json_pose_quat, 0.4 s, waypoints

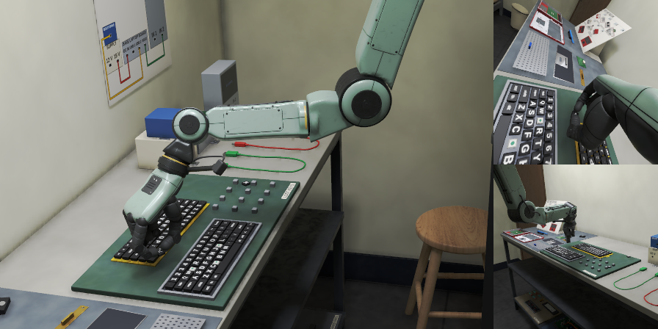R 538 311 50, 1 0 -100, 41 91 0, 2, tips 23 40 129, 25 70 131, 8 54 76, -13 52 67. Camera -204 1417 782, 40 -83 -39, -91 -41 -7
{"arm": {"position": [0.538, 0.311, 0.050], "rotation": [0.006, 0.210, 0.978, -0.001], "gripper": 0.002, "thumb": [0.023, 0.040, 0.129], "index": [0.025, 0.070, 0.131], "middle": [0.008, 0.054, 0.076], "ring": [-0.013, 0.052, 0.067]}}

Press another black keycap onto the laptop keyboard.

{"arm": {"position": [0.508, 0.299, 0.049], "rotation": [0.000, -0.066, 0.998, 0.001], "gripper": 0.000, "thumb": [0.023, 0.047, 0.126], "index": [0.026, 0.064, 0.128]}}
